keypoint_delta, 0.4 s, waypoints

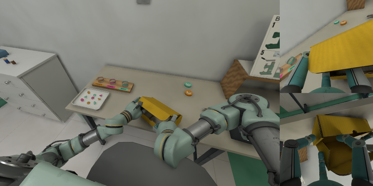R 138 499 275, 22 67 70, -60 -48 65, 64, tips 0 -41 147, 34 19 147, -40 3 145. L 32 494 417, 60 23 76, 79 -8 -60, 1, tips 0 7 145, 4 -11 146, -5 -5 146. Base. Head 16 45. Camera 596, 0 71 70, 100 0 0

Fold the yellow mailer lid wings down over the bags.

R490405561498529435470561456t500500500i508500500m509534501 L508502493497502501504501495t500490494i485517488m516511489 B500500500 E501500
